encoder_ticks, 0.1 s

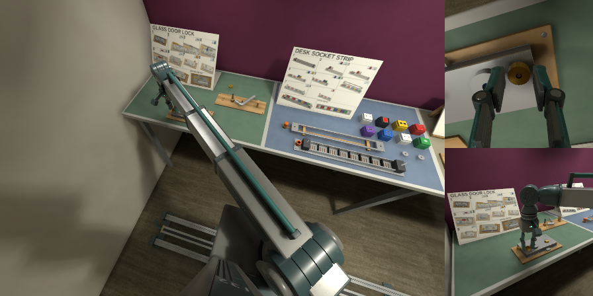R joints -50 91 180 180 0 -91 -116, 571 632 946, 0 0 -100, 23 97 0, 31. Torso joints 669. Camera 19 189 1642, 48 14 -86, 29 -96 0
1474,3084,180,180,2049,1012,726,31,669

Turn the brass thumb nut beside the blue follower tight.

1474,3084,180,180,2048,1012,411,31,669
